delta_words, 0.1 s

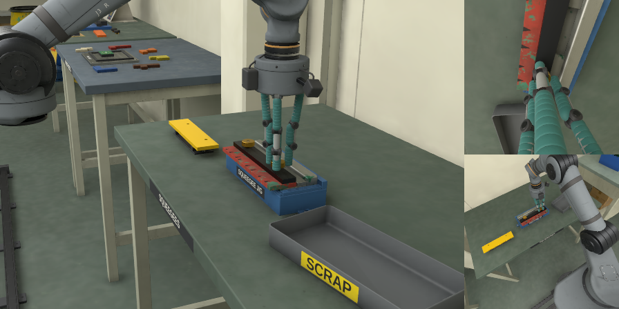R 90 379 1001, 0 100 0, 23 0 97, 25. Base. Camera 467, 0 35 94, 100 0 0

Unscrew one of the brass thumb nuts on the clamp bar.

R right 0 cw 6 open 10 B500500500
